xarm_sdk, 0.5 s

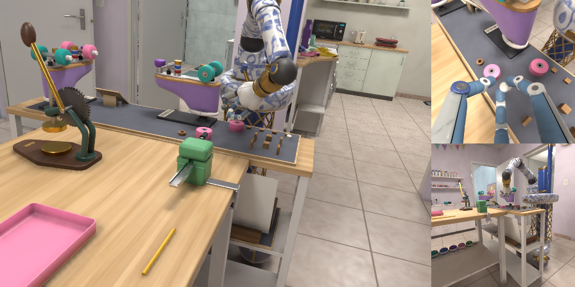R 500 31 912, -43 -61 -66, -45 78 -43, 20, tips 0 -23 146, 15 6 148, -14 2 148. Base. Camera 1567 248 1246, -90 -22 -39, -27 96 10
arm.set_servo_cartesian([499.6, 31.1, 912.2, -146.9, -37.8, -171.6])
arm.set_gripper_position(117)
arm.move_thumb(0.0, -23.4, 146.4)
arm.move_index(14.7, 5.8, 147.9)
arm.move_middle(-13.9, 1.9, 148.0)
base.move(0.0, 0.0, 0.0)

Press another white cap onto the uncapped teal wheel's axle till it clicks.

arm.set_servo_cartesian([477.0, -39.7, 945.1, -191.1, -51.9, -124.1])
arm.set_gripper_position(31)
arm.move_thumb(0.0, -23.6, 146.4)
arm.move_index(9.4, 4.6, 146.2)
arm.move_middle(-6.3, 6.3, 145.6)
